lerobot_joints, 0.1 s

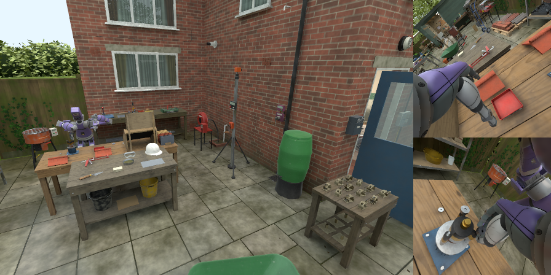R joints 146 10 -116 67 132 -115 -161, 497 -82 982, 0 1 -100, -84 -53 0, 18, tips 13 30 124, 23 62 124, 6 65 126, -10 43 56. L joints 134 64 -65 114 81 -96 48, 499 253 1097, 0 0 -100, -100 0 0, 72, tips 15 12 123, 15 -106 124, 6 -44 74, -10 -40 66. Torso joints 335. Base. Camera 4046 599 2097, -86 39 -34, 41 91 1
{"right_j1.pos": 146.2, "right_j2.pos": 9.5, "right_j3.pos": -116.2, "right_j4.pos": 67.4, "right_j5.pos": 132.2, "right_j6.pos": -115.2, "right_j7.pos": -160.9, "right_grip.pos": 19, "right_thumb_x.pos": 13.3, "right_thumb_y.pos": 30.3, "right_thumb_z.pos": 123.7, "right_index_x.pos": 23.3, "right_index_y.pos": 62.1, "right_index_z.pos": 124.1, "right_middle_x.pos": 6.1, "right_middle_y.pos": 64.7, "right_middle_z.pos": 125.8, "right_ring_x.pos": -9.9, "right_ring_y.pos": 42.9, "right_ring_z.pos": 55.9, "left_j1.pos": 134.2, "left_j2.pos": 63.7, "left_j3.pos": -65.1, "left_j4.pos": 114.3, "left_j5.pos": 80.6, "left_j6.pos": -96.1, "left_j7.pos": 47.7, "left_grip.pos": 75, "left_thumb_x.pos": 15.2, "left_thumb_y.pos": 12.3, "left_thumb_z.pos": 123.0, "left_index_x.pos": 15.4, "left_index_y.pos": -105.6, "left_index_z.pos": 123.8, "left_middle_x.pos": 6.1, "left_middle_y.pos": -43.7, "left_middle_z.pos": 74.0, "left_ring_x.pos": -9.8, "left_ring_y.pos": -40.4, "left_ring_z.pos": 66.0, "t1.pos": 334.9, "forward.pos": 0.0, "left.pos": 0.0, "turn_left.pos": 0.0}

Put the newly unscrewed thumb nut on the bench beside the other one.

{"right_j1.pos": 148.5, "right_j2.pos": 8.3, "right_j3.pos": -118.7, "right_j4.pos": 67.1, "right_j5.pos": 134.1, "right_j6.pos": -115.1, "right_j7.pos": -162.8, "right_grip.pos": 3, "right_thumb_x.pos": 12.6, "right_thumb_y.pos": 45.6, "right_thumb_z.pos": 118.9, "right_index_x.pos": 22.5, "right_index_y.pos": 57.2, "right_index_z.pos": 122.8, "right_middle_x.pos": 5.8, "right_middle_y.pos": 56.5, "right_middle_z.pos": 122.8, "right_ring_x.pos": -9.9, "right_ring_y.pos": 43.0, "right_ring_z.pos": 56.0, "left_j1.pos": 134.1, "left_j2.pos": 63.7, "left_j3.pos": -65.1, "left_j4.pos": 114.3, "left_j5.pos": 80.6, "left_j6.pos": -96.0, "left_j7.pos": 47.7, "left_grip.pos": 75, "left_thumb_x.pos": 15.1, "left_thumb_y.pos": 12.0, "left_thumb_z.pos": 123.1, "left_index_x.pos": 15.7, "left_index_y.pos": -105.7, "left_index_z.pos": 124.2, "left_middle_x.pos": 6.1, "left_middle_y.pos": -43.7, "left_middle_z.pos": 73.9, "left_ring_x.pos": -9.8, "left_ring_y.pos": -40.4, "left_ring_z.pos": 65.9, "t1.pos": 335.0, "forward.pos": 0.0, "left.pos": 0.0, "turn_left.pos": 0.0}
